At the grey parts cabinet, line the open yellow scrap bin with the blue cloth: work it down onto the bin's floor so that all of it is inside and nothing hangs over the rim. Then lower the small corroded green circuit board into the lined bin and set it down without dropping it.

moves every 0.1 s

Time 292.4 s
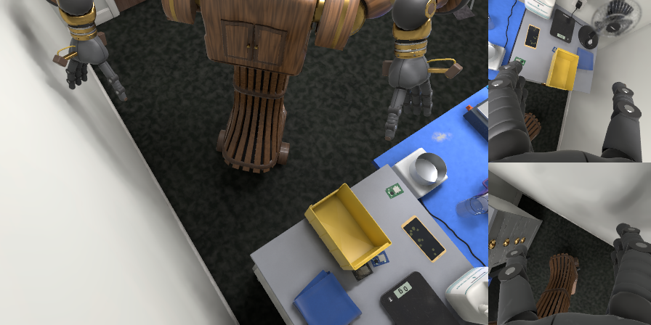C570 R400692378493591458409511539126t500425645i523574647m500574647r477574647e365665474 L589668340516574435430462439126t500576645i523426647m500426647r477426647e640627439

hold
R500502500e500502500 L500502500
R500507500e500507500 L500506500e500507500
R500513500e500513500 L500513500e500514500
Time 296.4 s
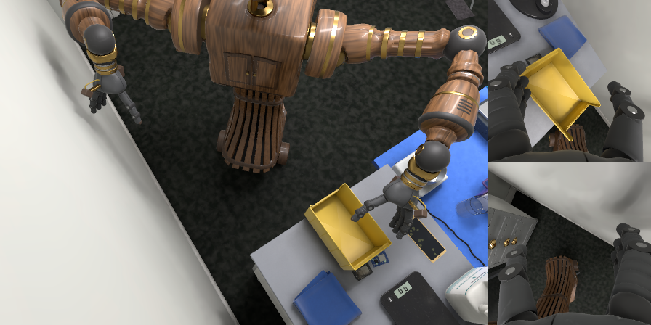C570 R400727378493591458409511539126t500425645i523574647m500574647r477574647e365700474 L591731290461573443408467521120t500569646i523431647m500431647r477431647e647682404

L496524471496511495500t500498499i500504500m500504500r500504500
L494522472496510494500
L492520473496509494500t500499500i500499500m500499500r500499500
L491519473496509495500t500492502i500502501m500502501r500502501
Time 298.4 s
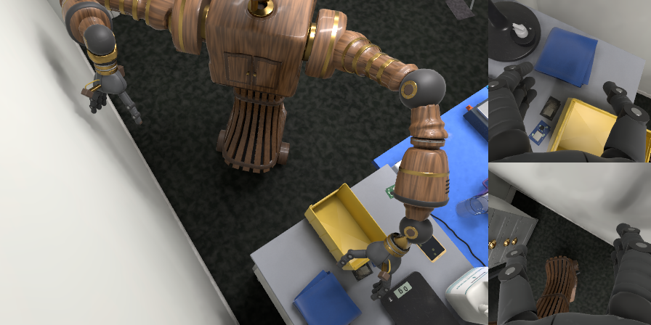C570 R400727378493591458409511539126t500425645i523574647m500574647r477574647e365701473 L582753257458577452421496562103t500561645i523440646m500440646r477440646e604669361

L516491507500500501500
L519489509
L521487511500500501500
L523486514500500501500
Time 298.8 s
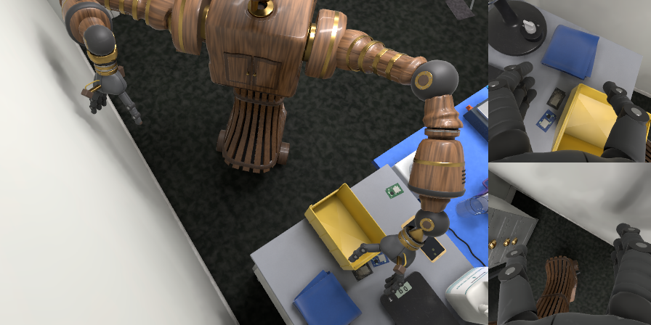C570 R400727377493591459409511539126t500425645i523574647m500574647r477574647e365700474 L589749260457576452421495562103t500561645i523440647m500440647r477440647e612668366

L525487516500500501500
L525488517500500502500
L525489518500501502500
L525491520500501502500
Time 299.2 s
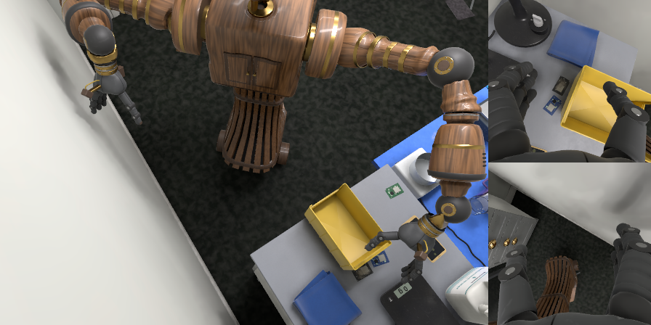C570 R400727377493591459409511539126t500425645i523574647m500574647r477574647e365699474 L600743268455575451422493562103t500561645i523440647m500440647r477440647e624669376

L525492521500501502500
L523494522500502502500
L520497522500502502500
L517500521500502502500
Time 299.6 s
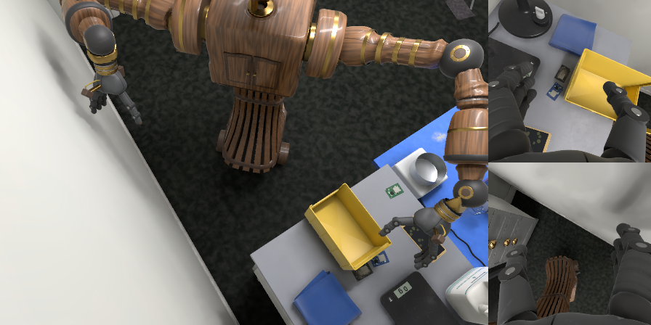C570 R400727378493591459409511539126t500425645i523574647m500574647r477574647e365699474 L611741278451572452424490564103t500561645i523440647m500440647r477440647e638676388

L514502519499502502500
L511503517499503501500
L507505516499503501500
L504506513498503501500
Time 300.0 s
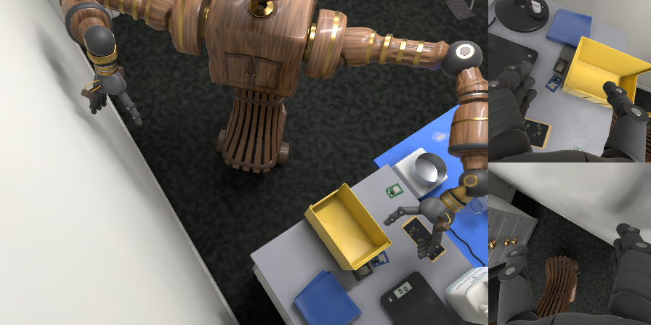C570 R400727378493591459409511539126t500425645i523574647m500574647r477574647e365699474 L616743285447570452426490567103t500561645i523440647m500440647r477440647e648689398

R500499501e500501500 L500505512497503501500
Re502493503 L497505509497503501500
R500500500e501496502 L495506504497503501500
R501500499e504488505 L493506501497502500500e504537502
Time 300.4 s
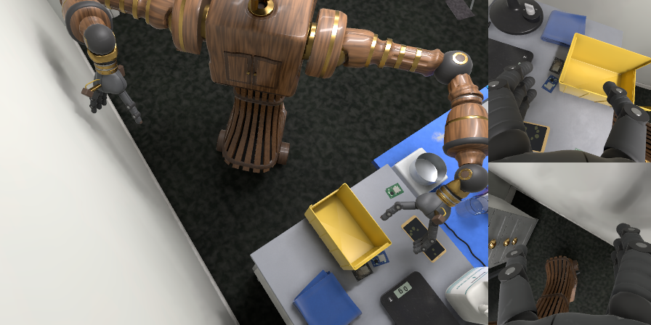C570 R400727378493591459409511539126t500425645i523574647m500574647r477574647e365700474 L614745288444567451430493571103t500561645i523440647m500440647r477440647e653705402

R500500499e504486506 L490504499497502499500e502536500
Re501495502 L488501498496502500500e499532497
L487500496496501500500
L485499494495501499500
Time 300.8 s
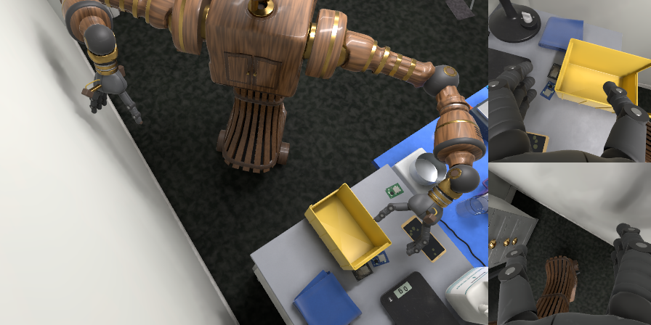C570 R401727378493591458409511539126t500425645i523574647m500574647r477574647e366697475 L609746287444564448431498572103t500561645i523440647m500440647r477440647e653721401

L486498493495501499500
L487496493496501500500
L488495493496500500500
L489495494497500499500
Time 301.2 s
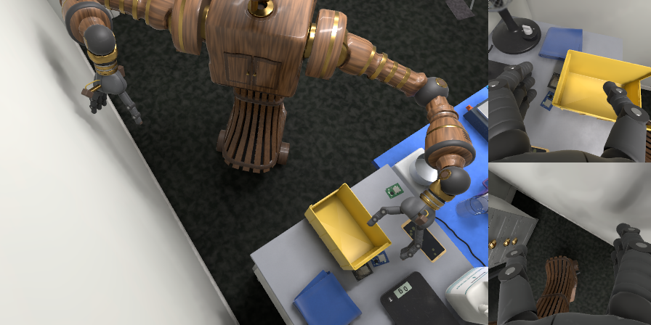C570 R400727378493591458409511539126t500425645i523574647m500574647r477574647e365700474 L603744284444562445432503573103t500561645i523440647m500440647r477440647e650732397

L490496495497500499500
L491496495497500500500
L493496496
L496497497499500500500
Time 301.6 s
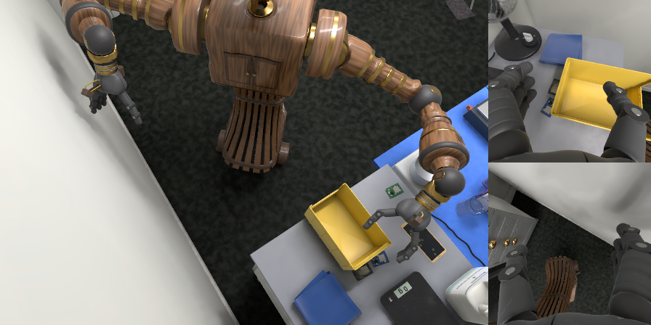C570 R400727378493591459409511539126t500425645i523574647m500574647r477574647e365700474 L600742282444560443432506573103t500561645i523440647m500440647r477440647e647737394

L498498499499500500500
hold
hold
L500500500t500499500i500501500m500501500r500501500
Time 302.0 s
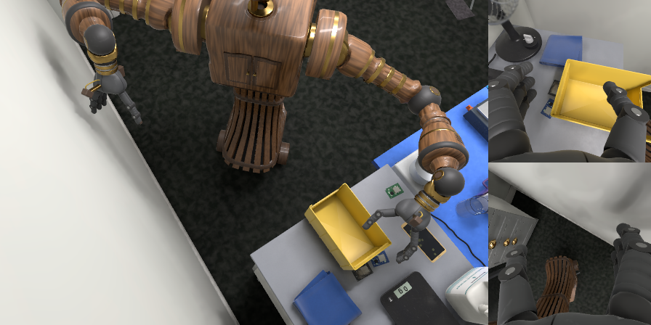C570 R400727378493591458409511539126t500425645i523574647m500574647r477574647e365700474 L599742281444560442432506573103t500561645i523440647m500440647r477440647e647738394

L498503496500501500500t500496500r500502500
L494506490501502499500t500493501i500503501m500503501r500503501
L489509481502502499500t500498500i500501500m500501500r500501500
L485510472502502498500t500501500i500501500m500501500
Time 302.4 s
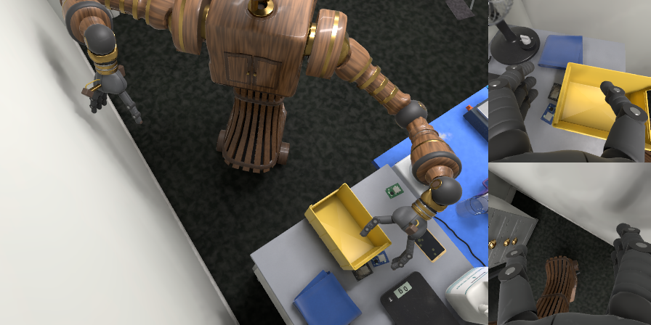C570 R401727378493591458409511539126t500425645i523574647m500574647r477574647e365700474 L596745275443561445434505575097t500557645i523442647m500442647r477442647e639747385

L481511465502502497500
L479512460503501496500
L477513459504500495500
L476515460504500494500t500501500
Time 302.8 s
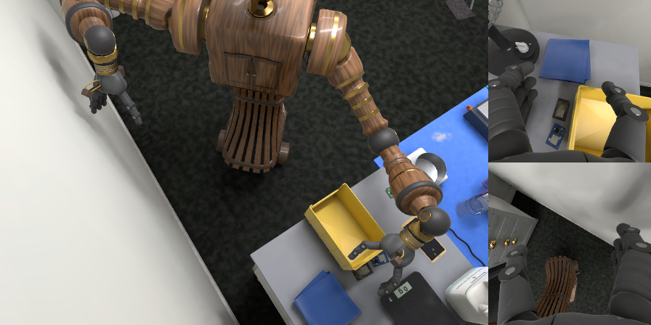C570 R400727378493591458409511539126t500425645i523574647m500574647r477574647e365699474 L587751258445567450436505577099t500559645i523442647m500442647r477442647e615754364

L475518462505500493500
L474521464506500491500
L474524469505502489500
L476526475505503488500
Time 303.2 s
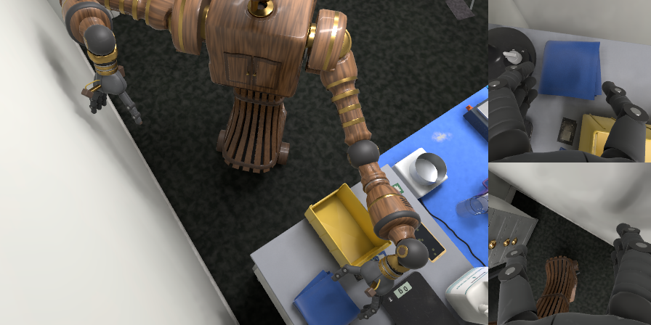C570 R400727378493591458409511539126t500425645i523574647m500574647r477574647e365700474 L575762243454578458439506579099t500559645i523442647m500442647r477442647e594746349

L482523483504502489500
L488517490503502491500
L495510496501501494500
L499503499500500497500
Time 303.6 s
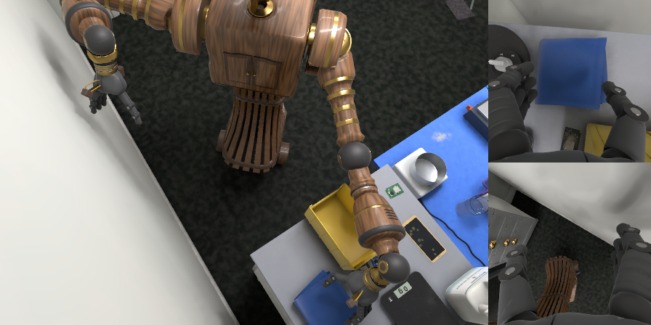C570 R400727378493591458409511539126t500425645i523574647m500574647r477574647e365700474 L570768240461584463443510581099t500559645i523442647m500442647r477442647e584739344

hold
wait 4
L501499500
hold
L501499500
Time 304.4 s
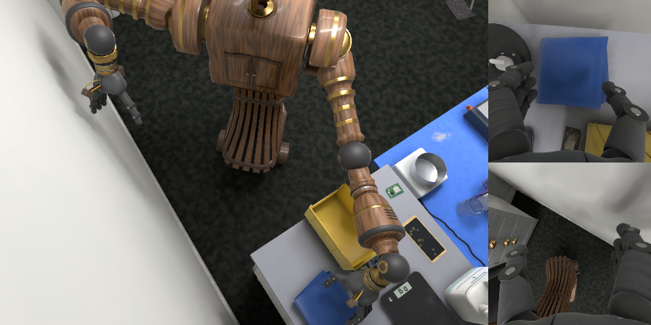C570 R400727378493591459409511539126t500425645i523574647m500574647r477574647e365700474 L571768239462585463442510581099t500559645i523442647m500442647r477442647e584739344

hold
hold
L498506497499500501500
L495514494499500502500
L491524492498501503500
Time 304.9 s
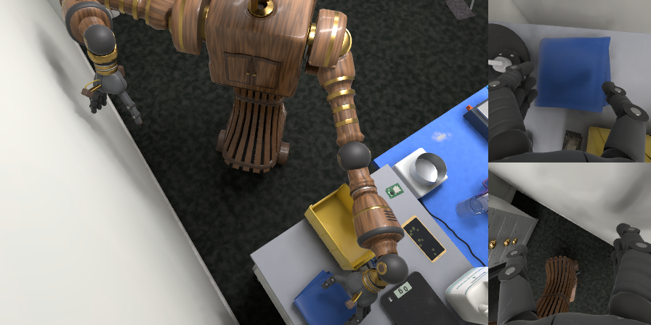C570 R400727378493591458409511539126t500425645i523574647m500574647r477574647e365700474 L570771238461584462442510581099t500559645i523442647m500442647r477442647e583738344

L489530490497500503500
L489531492
L491526495499500500500
L494519497
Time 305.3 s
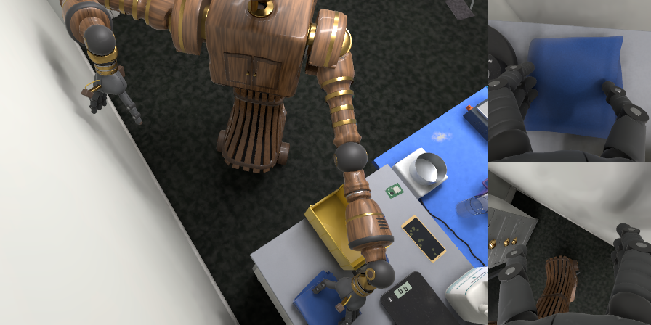C570 R400727378493591459409511539126t500425645i523574647m500574647r477574647e365700474 L566782235458582460442510581099t500559645i523442647m500442647r477442647e580738343

L495515499
L497511500
L498511500
Lt500502500r500502501
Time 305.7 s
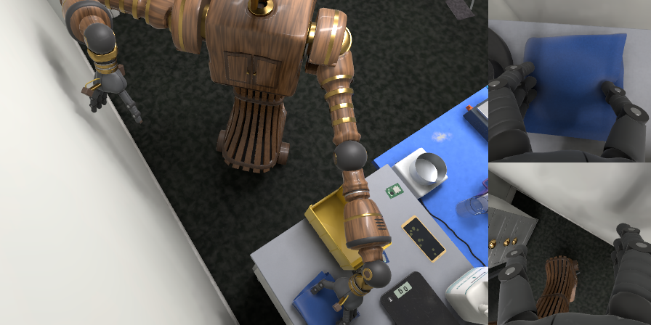C570 R400727378493591458409511539126t500425645i523574647m500574647r477574647e365700474 L564785234458581459442511581098t500558645i523442647m500442647r477441646e579736343

hold
L498510500t500498500i500503500m500503500r500505501
L498507500t500493501
L498505499t500484501i500508501m500508501r500510501
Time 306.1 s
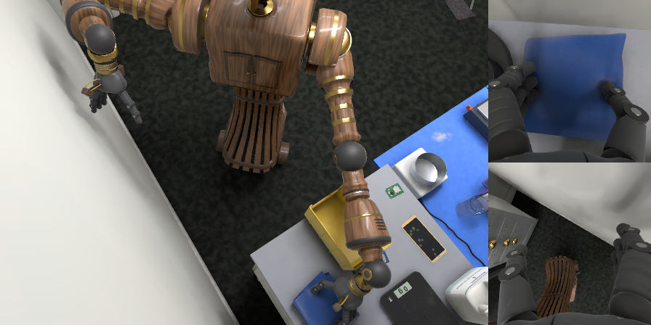C570 R400727378493591458409511539126t500425645i523574647m500574647r477574647e365700474 L564785234458581460442511581095t500557645i523444647m500444647r477441646e579736343

L499505499t500475500i500512501m500512501r500515501
Lt500475499i500512501m500512501r500516501
Lt500480498i500510500m500510500r500515501
Lt500486497i500509499m500509499r500514500
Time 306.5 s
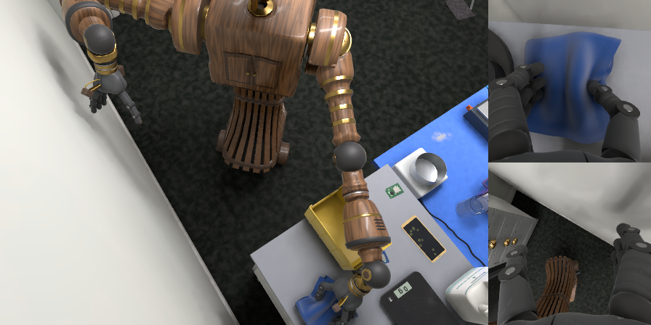C570 R400727378493591458409511539126t500425645i523574647m500574647r477574647e365700474 L564785234459581459442512581059t500534645i523457648m500457648r477451647e579737343

Lt500489498i500508499m500508499r500514500
Lt500482494i500517497m500517497r500523497
Lt500483495i500516498m500517498r500524498
R500500499 Lt500484495i500516497m500516497r500523497
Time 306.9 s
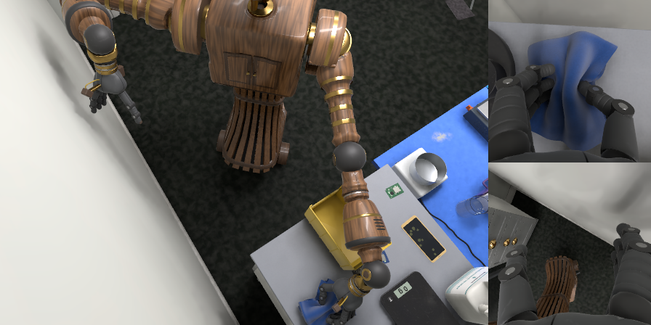C570 R400727378493591458409511539126t500425645i523574647m500574647r477574647e365700474 L564785234459581458442512581030t500519641i523473645m500471645r477466645e579737343

Lt500487496i500512498m500513498r500519498
Lt500488497i500510499m500512498r500517498
Lt500488496i500508499m500512498r500515498
Lt500488496i500507499m500512498r500514498
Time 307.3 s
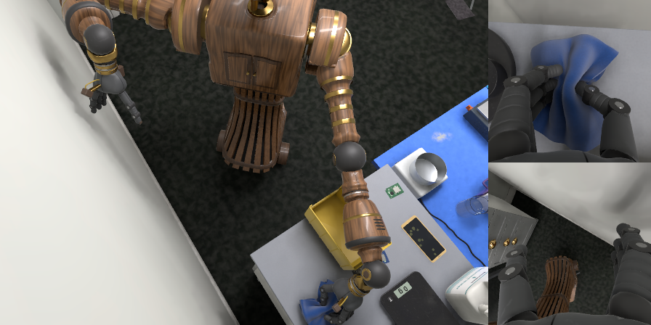C570 R400727378493591458409511539126t500425645i523574647m500574647r477574647e365700474 L564785234459581458442513581021t500516641i523482644m500476645r477475645e579737343

Lt500487496i500506499m500512498r500514498
Li500506499r500514498
Lt500486495m500512497
Lt500486494i500506499m500513497r500514497
Lt500485494m500514497r500515497
R500498499e500497500 L499505502
R500494499e500493500 L499501502i500505498m500514496e500495500
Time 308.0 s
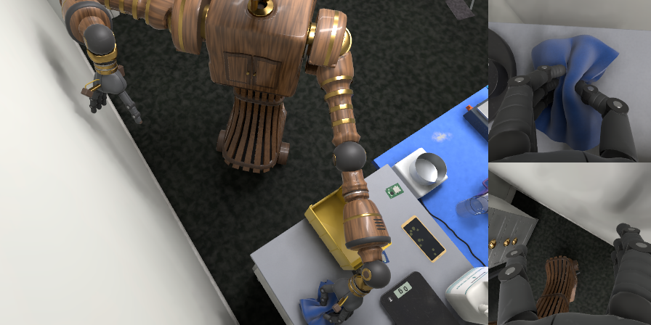C570 R400727378493591458409511539126t500425645i523574647m500574647r477574647e365699474 L564784234459581458443513581020t500515642i523486644m500478647r477478646e579737343

R501488499e500488500 L499495502t500484493i500506498m500514496r500514496e500489500
R501483499e500484500 L499487502m500515496r500514496e500484500
R500479500e502473503 L500480501e500480500
R500475501e508454510 L500474501t500483493e501480500
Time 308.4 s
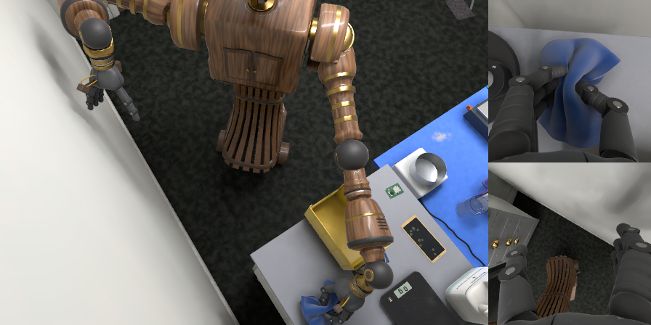C570 R400720377493591459409511539126t500425645i523574647m500574647r477574647e366691475 L564779234459582460442511581019t500515642i523487644m500478647r477481646e579730343

R501474501e509453510 L500473501i500505499e501480500
R501477500e503470503 L501477501e500480500
R501480499e499482499 L501480500m500515495r500513496e500480500
R499481499e499482499 L499480500t500482492i500506498e500480500
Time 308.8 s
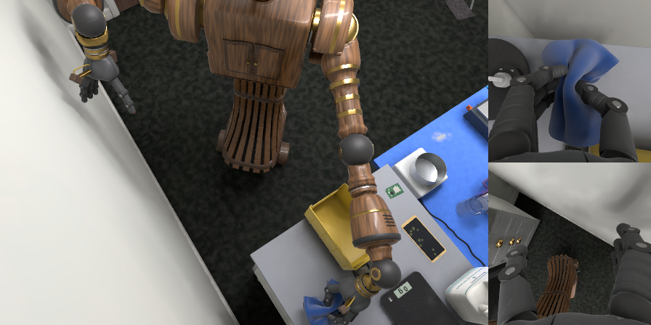C570 R401709378493591458409511539126t500425645i523574647m500574647r477574647e368675477 L564769234459581459442511581019t500515643i523488644m500478647r477481646e579721343

R499480500e501478501 L499479500e500480500
R500480501e500479500 L500479501m500516495e500480500
R501481501e498486498 L501480501e500480500
R501480501e500481500 L501480500r500513496e500480500
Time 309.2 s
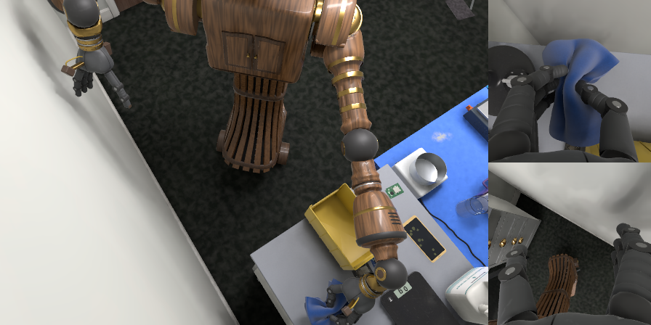C570 R400701378493591459409511539126t500425645i523574647m500574647r477574647e368667477 L564760234458582460442511581019t500515643i523488644m500478647r477481646e579713343

R500482500e499484499 L500482500e500482500
R500481500e499482499 L499481500e500482500
R500480500e501478501 L500480500e500480500
R500480501e501479500 L500480501e500481500
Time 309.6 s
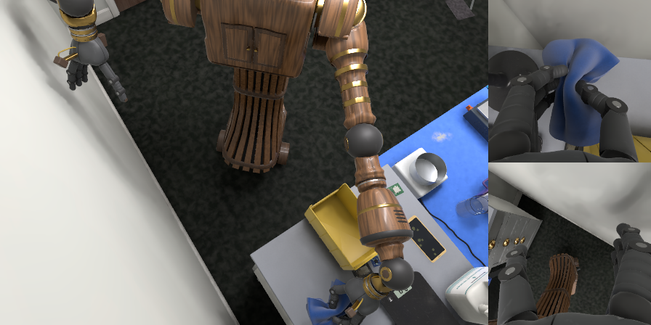C570 R400692377493591459409511539126t500425645i523574647m500574647r477574647e368658477 L564751234459582460442511581019t500515643i523488644m500479647r477481647e579704343

R501481501e499482499 L501481501e500481500
R501481500e499482499 L500480500e500480500
R500481500e498484498 L500481500e500480500
R499480500e500481500 L500480500e500480500
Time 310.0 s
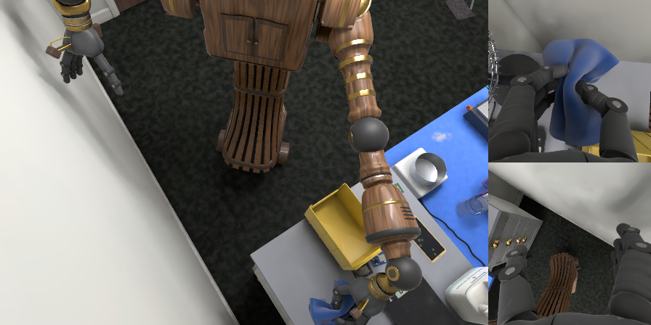C570 R400684378493591459409511539126t500425645i523574647m500574647r477574647e368650477 L564743234459581460442511581019t500515643i523488644m500479647r477481647e579695343

R500480500e501479501 L500480501e500481500
R501480501e499482499 L500480501e500481500
R501481501e496489496 L500481501e500480500
R500485500e491506489 L500484500e500479500
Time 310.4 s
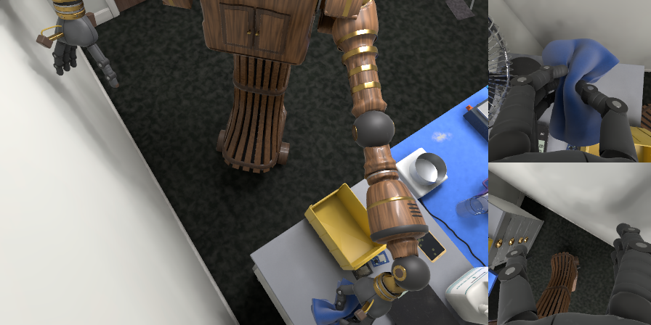C570 R401675378493591459409511539126t500425645i523574647m500574647r477574647e367642477 L564734234459581460442511581019t500515643i523488644m500479647r477481647e579687343

R499490500e492510490 L500489500e500484500
R499495500e497502496 L499494500e500492500
hold
L501499500
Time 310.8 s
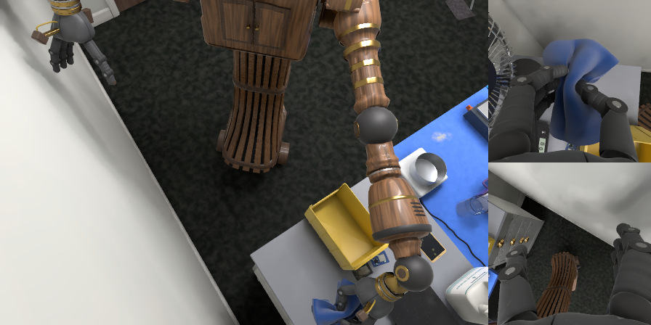C570 R400673377493591459409511539126t500425645i523574647m500574647r477574647e365645474 L564731234459582460443511581019t500515643i523488644m500479647r477481647e579682343

hold
hold
hold
hold
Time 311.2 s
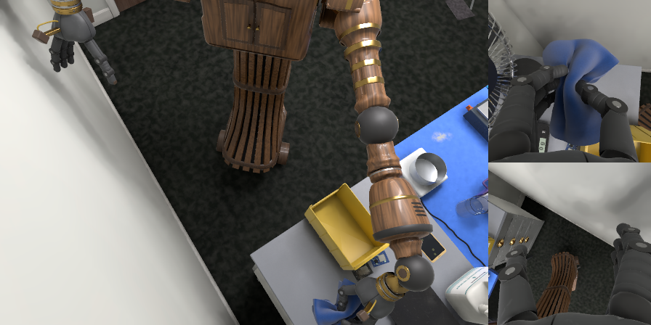C570 R400672378493591459409511539126t500425645i523574647m500574647r477574647e365645474 L564731234458582460442511581019t500515643i523488644m500479647r477481647e579682343

hold
hold
L501499501
L502499505503497501500
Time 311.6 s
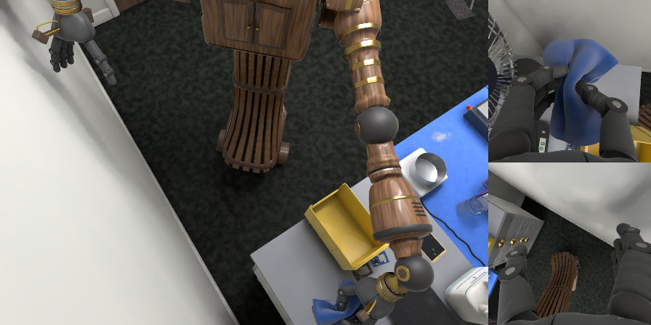C570 R400672378493591459409511539126t500425645i523574647m500574647r477574647e365645474 L564731234459582460442511581019t500515643i523488644m500479647r477481647e579682343

L504498510506494501500
L508497517508489501500
R500499500 L511496522511484502500
L514496526512481503500
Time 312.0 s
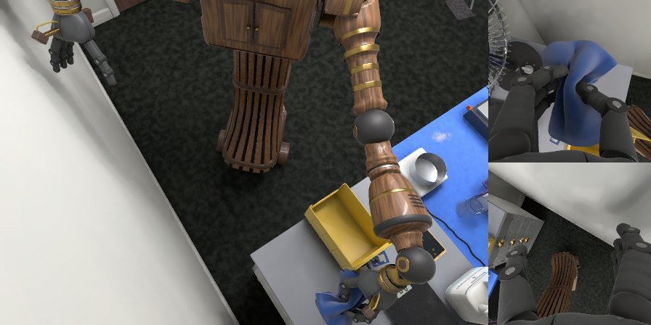C570 R400672377493591459409511539126t500425645i523574647m500574647r477574647e365644474 L567731241463585463430500571018t500515643i523489644m500479647r477481647e582693347

L516495529511479503500
L514497531511478502500
L512497532510477503500t500482492r500514495
L511498533509477503500
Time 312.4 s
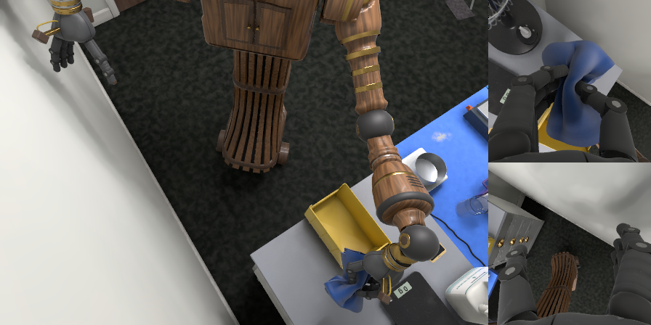C570 R400672378493591459409511539126t500425645i523574647m500574647r477574647e366644474 L574729254471590466411488544017t500514643i523489644m500479647r477481647e589706355

L510500534509477503500i500505498
L509501535509477503500m500516495
L508504536509476503500
L507507537509476503500
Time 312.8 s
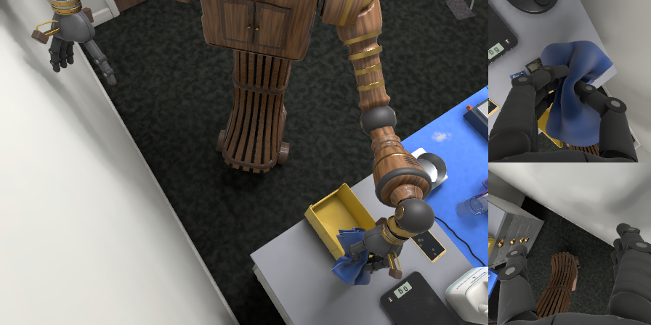C570 R400672378493591459409511539126t500425645i523574647m500574647r477574647e366643474 L578730270480593468402481508016t500513643i523490644m500479647r477481647e596715364

L505509538508476502500
L504513538508476502500t500483492
L504517537509477503500
L505521534509478503500
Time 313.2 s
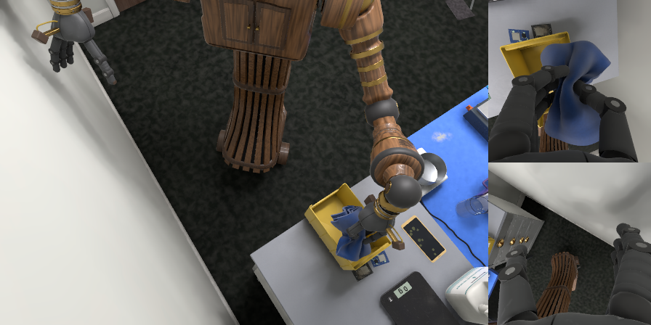C570 R400672378493591459409511539126t500425645i523574647m500574647r477574647e366643474 L580736287487595473407479471016t500513643i523490644m500479647r477481647e603722375

L504523530509480503500i500504499
L503519521508485502500
L502514513506490501500
L501507507m500517495r500515495
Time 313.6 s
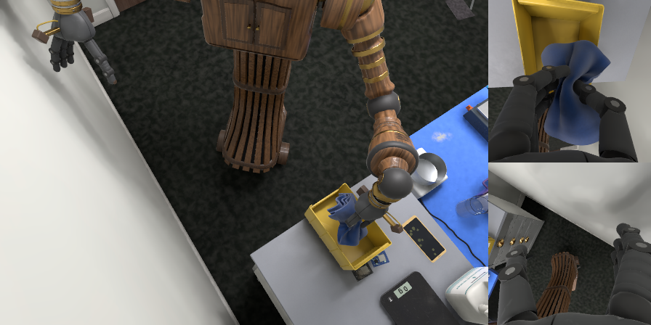C570 R400672378493591459409511539126t500425645i523574647m500574647r477574647e366643474 L581744297490597480417481448015t500512642i523491644m500479647r477481647e607725382

hold
hold
L500500500t500483492i500504499m500517494
hold
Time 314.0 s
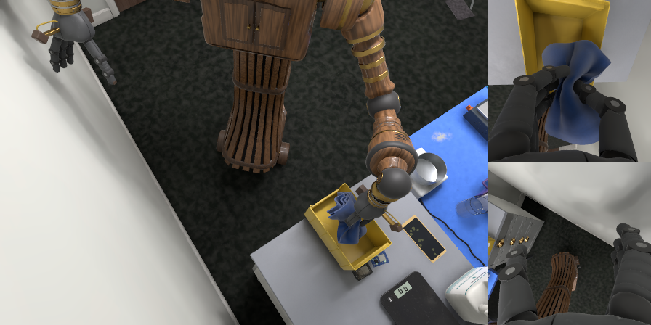C570 R400672378493591459409511539126t500425645i523574647m500574647r477574647e366643474 L581745297490598481417481448015t500512642i523492644m500479648r477482647e607726383

hold
L500499500
hold
Lr500515495
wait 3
L501507499502499500500
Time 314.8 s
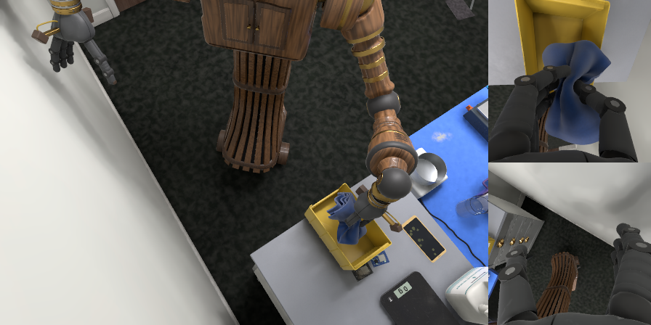C570 R400672378493591459409511539126t500425645i523574647m500574647r477574647e366643474 L581745297490598481417481448015t500512643i523493644m500479648r477482647e607726383

L501515498503499500500
L500525498505499499500
L500533498507499498500
L498537499507500497500
